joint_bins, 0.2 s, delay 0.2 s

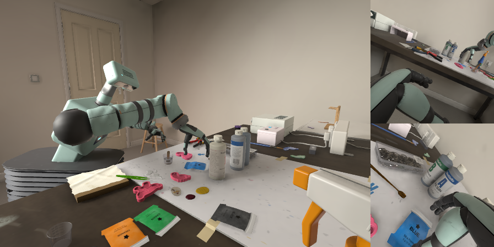R joints 93 97 -48 113 97 -87 87, 636 -339 58, 3 5 -100, 97 -25 2, 67, tips 12 -1 105, 18 79 105, 3 79 105. L joints 22 71 -8 143 93 -27 60, 435 101 -11, -24 -91 -35, -96 27 -3, 81, tips 13 10 103, 18 -89 104, 3 -89 105. Torso joints 11. Camera 561 -985 292, 5 98 -19, 100 -5 0

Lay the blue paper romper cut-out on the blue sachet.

128 128 128 128 129 127 128 214 128 128 128 128 128 128 128 128 128 128 128 128 128 128 128 128 255 128 128 128 128 128 128 128 128 128 128
